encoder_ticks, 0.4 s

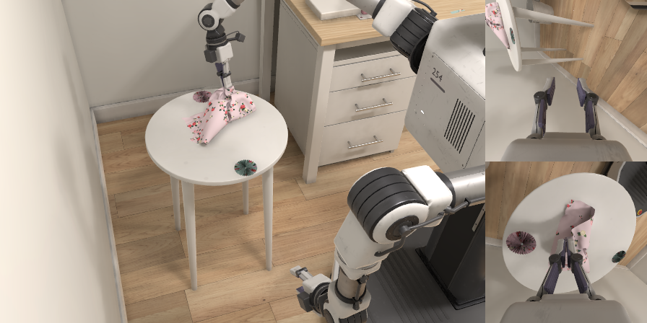R joints 124 55 71 -26 -59 -57, 465 -614 711, -12 24 -96, -45 85 27, 2. L joints 102 2 104 95 -51 -88, 483 91 621, 7 -78 -62, -14 61 -78, 40. Torso joints 512. Camera 813 688 1662, -21 -69 -70, -96 29 0
3456,2673,2851,1747,1373,1401,2,3209,2074,3229,3126,1466,1050,40,512

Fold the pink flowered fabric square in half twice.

3457,2676,2851,1745,1375,1412,4,3208,2073,3229,3126,1466,1051,40,512
